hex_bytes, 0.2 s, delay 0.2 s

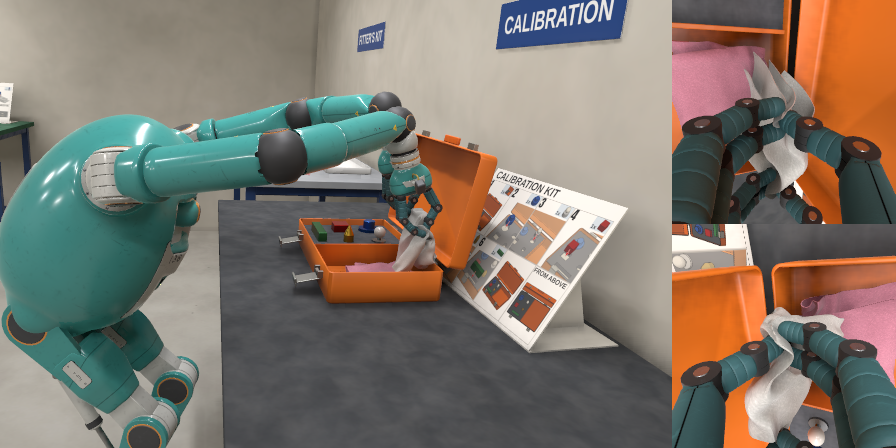R 205 295 1130, 32 94 7, -92 33 -19, 0, tips 0 -8 142, 12 3 144, -12 3 144. L 185 270 1233, 31 95 6, 93 -32 20, 0, tips 0 4 142, 12 -7 143, -12 -5 145. Base. Camera 441, 2 25 97, 100 -7 0

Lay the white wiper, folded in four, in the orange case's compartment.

80080481D800800800FFF8008008008008008008008008007FA808817800800800FEE800800800800800800800800800800800800
